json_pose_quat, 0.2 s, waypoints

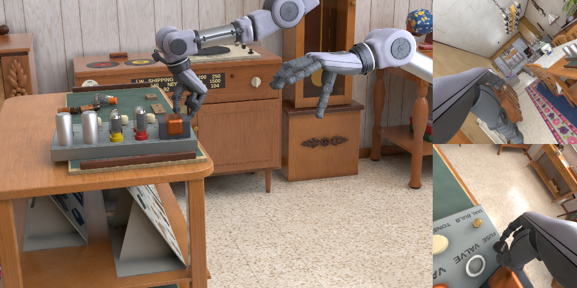R 603 -250 83, 30 17 -94, -90 -29 -33, 13, tips 14 27 124, 22 65 125, 5 45 63, -12 42 56, -28 40 50. L 455 281 250, 59 4 -80, -80 5 -59, 96, tips 15 12 123, 26 -105 124, 5 -106 125, -16 -106 122, -40 -102 103. Base. Camera 902 1503 573, -21 -93 -31, -97 23 -2
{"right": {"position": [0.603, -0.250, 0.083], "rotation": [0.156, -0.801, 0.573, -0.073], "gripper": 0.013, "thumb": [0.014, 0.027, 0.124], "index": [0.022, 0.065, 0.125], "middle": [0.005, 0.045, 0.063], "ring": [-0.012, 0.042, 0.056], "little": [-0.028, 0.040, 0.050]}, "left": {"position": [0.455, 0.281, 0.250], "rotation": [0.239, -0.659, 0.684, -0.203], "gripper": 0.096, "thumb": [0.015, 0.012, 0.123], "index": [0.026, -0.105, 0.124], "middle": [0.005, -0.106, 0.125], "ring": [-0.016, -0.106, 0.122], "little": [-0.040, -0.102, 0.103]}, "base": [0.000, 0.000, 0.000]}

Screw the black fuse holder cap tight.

{"right": {"rotation": [0.157, -0.801, 0.573, -0.073], "gripper": 0.000, "thumb": [0.016, 0.036, 0.122], "index": [0.021, 0.058, 0.123], "little": [-0.027, 0.040, 0.051]}, "left": {"position": [0.455, 0.282, 0.250]}}
